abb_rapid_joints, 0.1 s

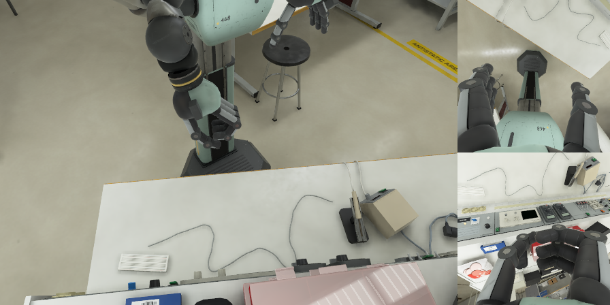R joints -22 134 32 99 -60 34 70, 579 -351 241, 33 15 -93, 35 90 26, 0, tips 0 0 145, 23 11 109, 0 11 108, -23 11 109. L joints 152 9 -110 100 -70 59 -90, 411 -5 289, 0 0 -100, 0 -100 0, 126, tips 0 76 145, 23 -74 147, 0 -74 147, -23 -74 147. Torso joints 855. Camera 960 -546 774, -51 31 -80, 52 85 -1
T_ROB_R: MoveAbsJ [-21.6,133.8,32.2,99.0,-60.3,34.4,70.3], vmax, fine, tool0;
T_ROB_R: g_MoveTo 0.0;
T_ROB_R: Set_thumb [0.0,-0.1,144.8];
T_ROB_R: Set_index [23.0,11.1,108.6];
T_ROB_R: Set_middle [0.0,11.2,108.1];
T_ROB_R: Set_ring [-23.0,11.1,108.6];
T_ROB_L: MoveAbsJ [152.1,9.0,-110.3,99.8,-69.7,58.7,-89.8], vmax, fine, tool0;
T_ROB_L: g_MoveTo 126.1;
T_ROB_L: Set_thumb [0.0,75.7,144.9];
T_ROB_L: Set_index [23.0,-74.0,146.6];
T_ROB_L: Set_middle [0.0,-74.0,146.6];
T_ROB_L: Set_ring [-23.0,-74.0,146.6];
Set_torso [855.1];

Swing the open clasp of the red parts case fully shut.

T_ROB_R: MoveAbsJ [-27.2,131.7,35.2,99.5,-53.3,24.8,80.3], vmax, fine, tool0;
T_ROB_R: Set_thumb [0.0,0.1,144.9];
T_ROB_R: Set_index [23.0,11.4,108.6];
T_ROB_R: Set_middle [0.0,11.2,108.0];
T_ROB_R: Set_ring [-23.0,11.4,108.6];
T_ROB_L: MoveAbsJ [152.1,9.0,-110.3,99.7,-69.7,58.7,-89.8], vmax, fine, tool0;
